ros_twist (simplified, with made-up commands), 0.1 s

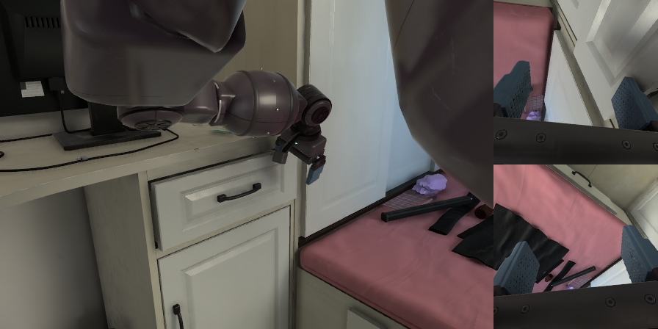R 518 -168 282, 0 0 -100, 0 100 0, 94. L 826 166 110, 42 13 -90, 59 71 38, 93. Camera -1 214 369, 95 9 -30, 8 -100 -3

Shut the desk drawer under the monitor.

right_twist: {linear: {x: 0.000, y: 0.000, z: 0.000}, angular: {x: 0.00, y: 0.00, z: 0.00}}
right_gripper: {position: 0.094}
left_twist: {linear: {x: 0.052, y: 0.047, z: -0.002}, angular: {x: 0.04, y: -0.04, z: 0.02}}
left_gripper: {position: 0.094}
